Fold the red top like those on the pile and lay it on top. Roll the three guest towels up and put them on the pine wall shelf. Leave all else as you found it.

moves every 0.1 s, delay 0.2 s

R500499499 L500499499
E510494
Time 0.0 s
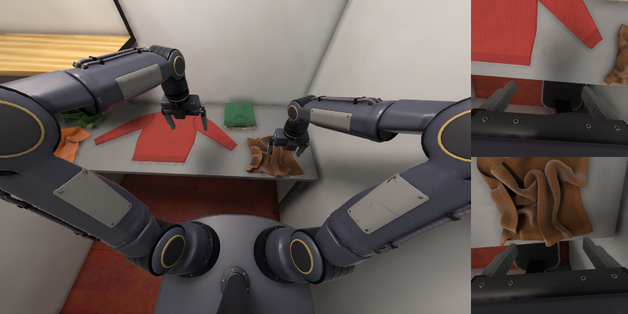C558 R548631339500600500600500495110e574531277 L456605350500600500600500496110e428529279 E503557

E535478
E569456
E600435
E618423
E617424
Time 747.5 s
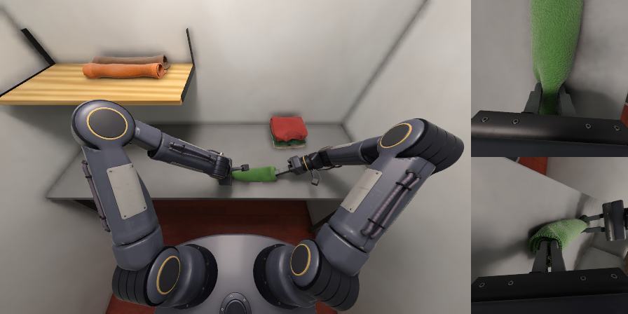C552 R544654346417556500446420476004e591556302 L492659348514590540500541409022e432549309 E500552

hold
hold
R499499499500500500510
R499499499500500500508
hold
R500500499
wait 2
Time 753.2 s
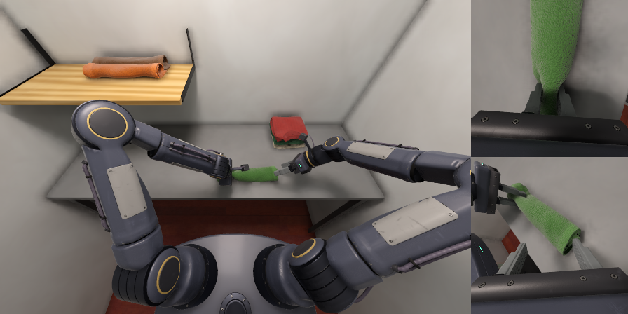C552 R544640343439578516552523582076e601547274 L492659348514590540500541409022e432550309 E500552

R484504498525477474500
R486504498519483477507
R487505498514488479500
R488506499509493483500
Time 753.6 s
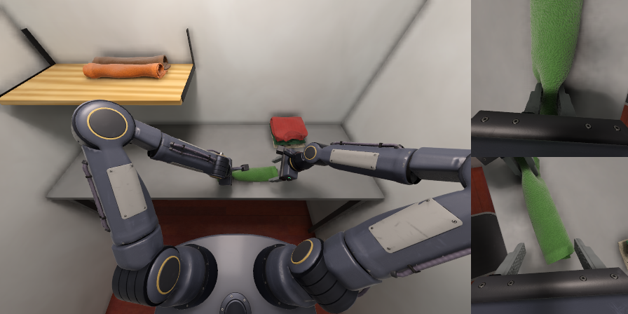C552 R537643342465587534512468594088e589539274 L492659348514590540500541409022e432550309 E500552

R490510502505497488500
R493515506502501492500e477499524
R495520509500503494500e479504529
R496522510500503495500e477506531
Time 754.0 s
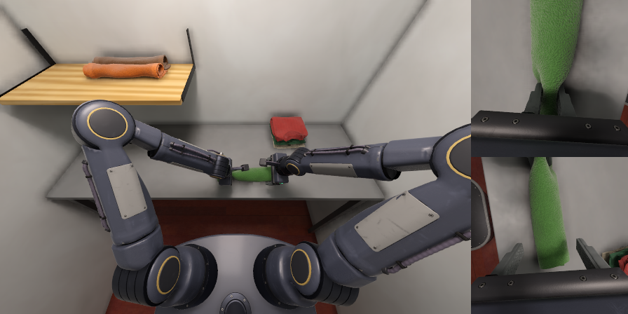C552 R533646343478589540500459591088e577535280 L492659348515590540500541409022e432550309 E500552

R496520510500502496500e478506527
R498516507500501497486
R499511505
R500507503500500500473
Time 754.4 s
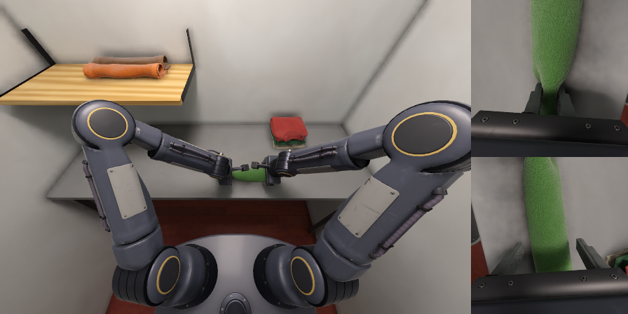C552 R532656347486591540500460592088e569537291 L492659348515590540500541409022e432550309 E500552

R500505502
R500504500500500500472
R499504500
R500503500501500500490
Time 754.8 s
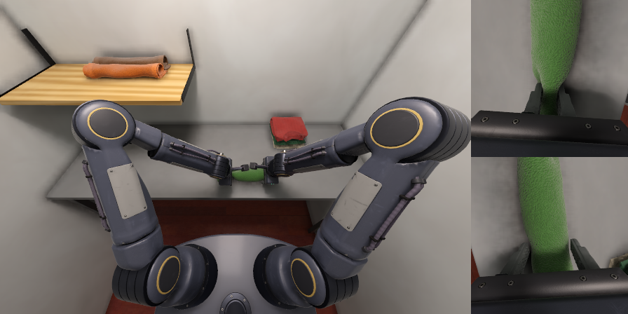C552 R531658349486591540500460592055e567538294 L492659348515590540500541409022e432550309 E500552

R500503501500500500490
R500502500500500500490
R500502500500500500490
R500502499500500500490
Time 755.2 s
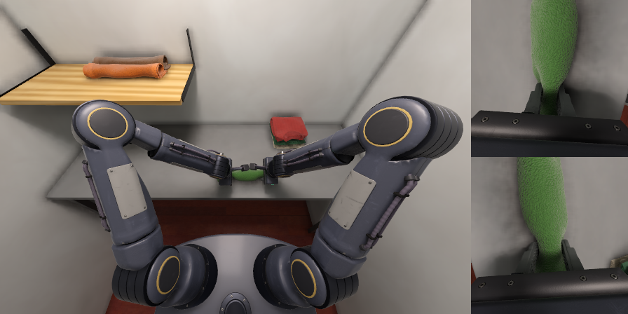C552 R531659349486590540500459591031e566539295 L492659348515590540500541409022e432550309 E500552

hold
hold
hold
R501502498499501500492
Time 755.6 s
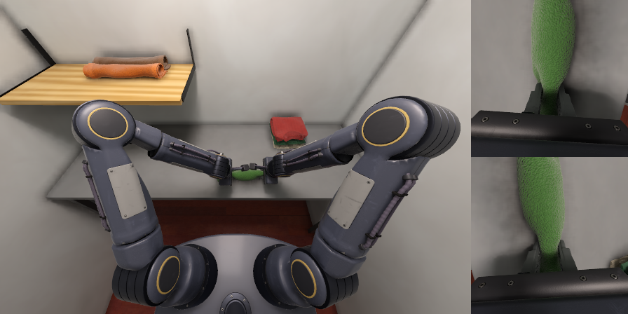C552 R531659349486590541500459591026e565539295 L492659348515590540500541409022e432550309 E500552

hold
hold
R500502499
R500497499 L499496498
R499487499 L498486498
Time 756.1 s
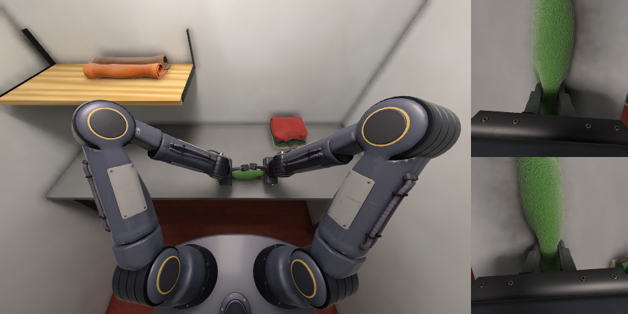C552 R531659349486590541500459591025e565539295 L492659348515590540500541409022e432550309 E500552

R498478498 L497477497500500501497
R497472497 L496472497
R496470497 L496470497500500500500
R495470497 L495469498
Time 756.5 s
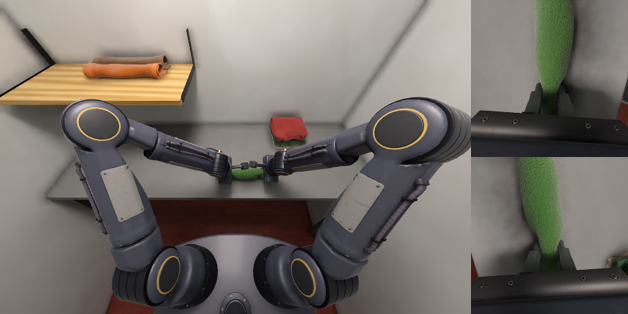C552 R531653349486591540501460592024e570537289 L492653347514590540499541409022e430545303 E500552

R494468498 L494468498
R493467497501500500500 L493468497
R492466496 L492466497501500500500
R491466496502500500500 L491465496502500500500
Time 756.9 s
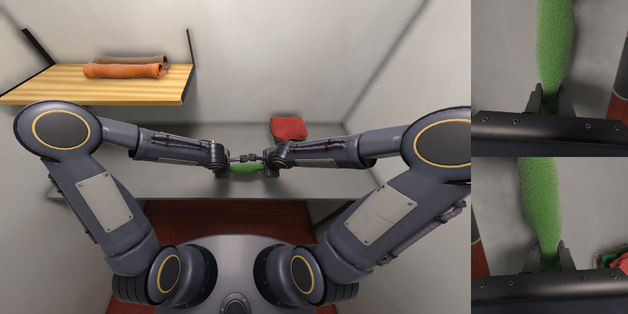C552 R529641348486591540501460592024e575534280 L490641347514591540500540409021e424540294 E500552

R490464496502500500500 L489464496502500500500
R488464495503500500500 L488464496503500500500
R487462495503500500500 L487462496503500500500
R486462494503500500500 L486462495504500500500
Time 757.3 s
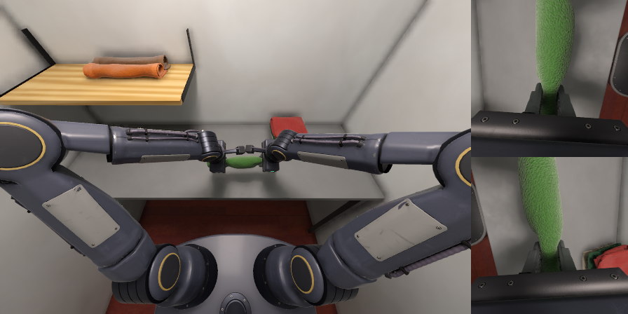C552 R525627347486590542500458591024e576531270 L486627345514590542500542409021e420535281 E500552

R485461494504500500500 L485462495504500500500
R484459494505500500500 L484459495505500500500
R483458494505500500500 L483458495505500501500
R482458493505500500500 L482458495505500501500
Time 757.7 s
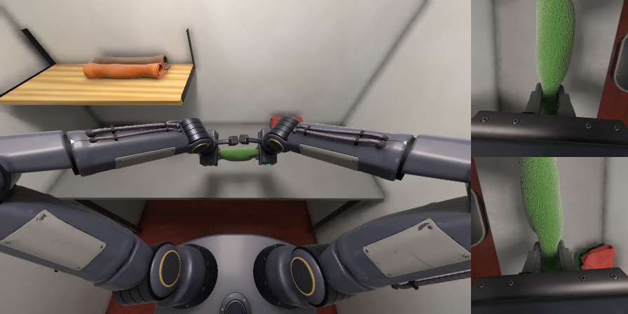C552 R518609344486587547500452588024e576530263 L479609344514587547500548412021e418532264 E500552

R481457493505500500500 L481456495505500500500
R480455492506500500500 L479454494506500500500
R483462493505500500500 L482462494505500500500
R491480496 L491480496
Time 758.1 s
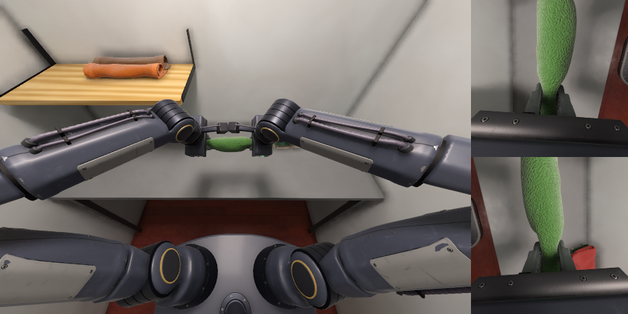C552 R510591342486584553500446584024e576530259 L471591342514583553500554416021e421530245 E500552

R497494499501500500500
hold
hold
hold
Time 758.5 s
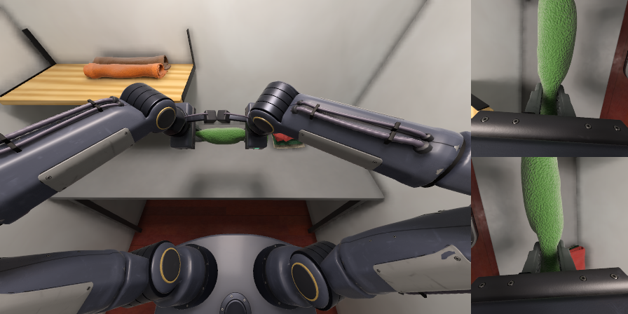C552 R508586341486582555500444583024e576530259 L469586341514582555500556417021e422530241 E500552

hold
R501498499 L500497499501500500500
R501492499e500493499 L500492499e503492498
R500485499e500485500 L500485499e503484498
R500478499e500479500 L500478499e501478500
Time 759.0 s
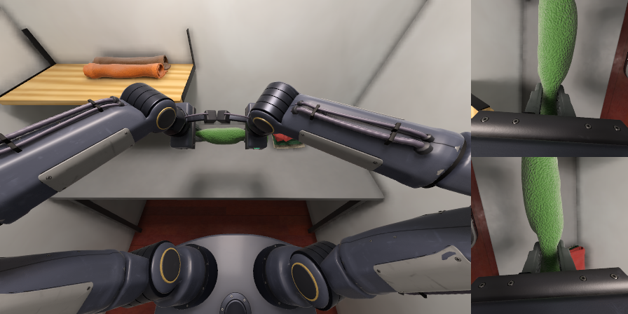C552 R508586341486582555500444583024e576530259 L469586341514582555500556417021e422530241 E500552

R500474499e500478500 L500473499e500478500
R500472499e500477499 L500472499e500477500
R500475499e500478499 L500475499e500478500
R500476499e500478500 L500477499e500478500
